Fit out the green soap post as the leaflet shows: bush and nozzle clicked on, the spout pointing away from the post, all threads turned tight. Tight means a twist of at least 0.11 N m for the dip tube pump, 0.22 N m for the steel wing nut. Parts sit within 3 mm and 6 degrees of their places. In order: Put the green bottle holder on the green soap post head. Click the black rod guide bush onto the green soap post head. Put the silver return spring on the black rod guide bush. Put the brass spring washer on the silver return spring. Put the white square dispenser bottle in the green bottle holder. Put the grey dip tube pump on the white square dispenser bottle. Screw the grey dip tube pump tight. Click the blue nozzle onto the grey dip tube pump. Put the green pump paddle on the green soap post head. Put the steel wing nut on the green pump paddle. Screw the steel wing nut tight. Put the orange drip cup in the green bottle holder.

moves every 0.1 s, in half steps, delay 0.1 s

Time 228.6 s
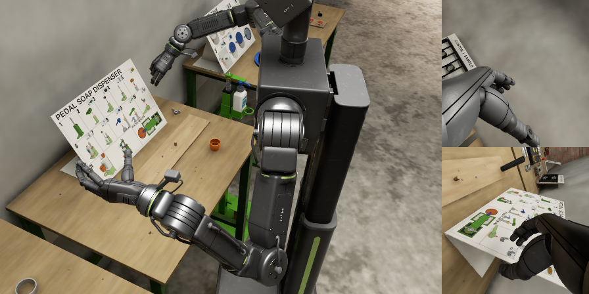C542 R443722593459589519460501408040t513513605i520565606m505565605r492534555l482533550e538658610 L442646400455484588588506547081t513510603i518411604m503411605r489410602l476412586e528714385

Re501510498
Re501518498
Re508524498
Re508524498
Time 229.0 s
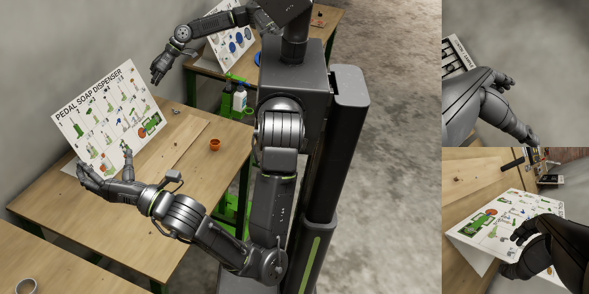C542 R443722593459589519460501408040t513513605i520565606m505565605r492534555l482533550e538659610 L443646400455484588588506547081t513510603i518411604m503411605r489410602l476412586e528714385

Re506528497
Re505532496
Re507534495
Re508540493
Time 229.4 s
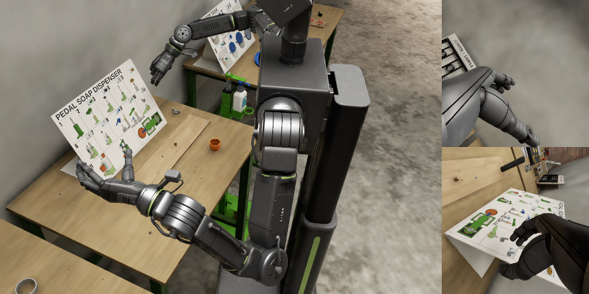C542 R443722593459589519461501408040t513513605i520565606m505565605r492534555l482533550e539663609 L442646400455484588588506547081t513510603i518411604m503411605r489410602l476412586e528714385

Re508548490
Re510556487
Re505566482
Re505570478
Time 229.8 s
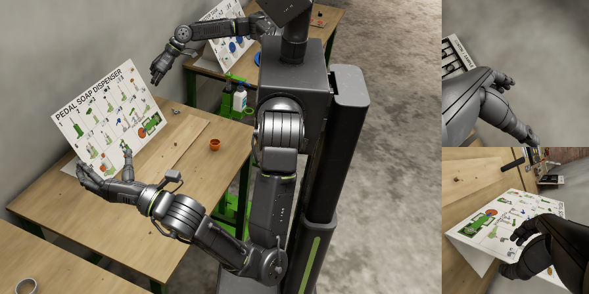C542 R443722593459589519461501408040t513513605i520565606m505565605r492534555l482533550e541671608 L442646400455484588588506547081t513510603i518411604m503411605r489410602l476412586e528714385

hold
hold
hold
hold
